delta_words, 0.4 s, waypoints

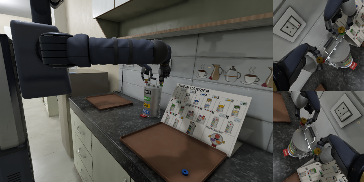R 179 156 948, 0 100 -1, 25 1 97, 27, tips 15 26 124, 24 68 125, 6 69 126, -10 42 58, -22 41 53. L 83 156 1073, 0 100 0, -97 0 -23, 27, tips 16 -26 124, 24 -67 125, 6 -67 125, -10 -41 59, -22 -40 54. Base. Camera 426, 1 23 97, 100 -4 0

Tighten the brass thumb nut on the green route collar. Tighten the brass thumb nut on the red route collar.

R right 1 away 1 tipaway 1 ccw 20 open 1t500500500i500501500m500500500r500497505l500500504 L right 1 near 1 ccw 45 open 1t500500500i500500500m500499500r500500505l500500503 B500500500
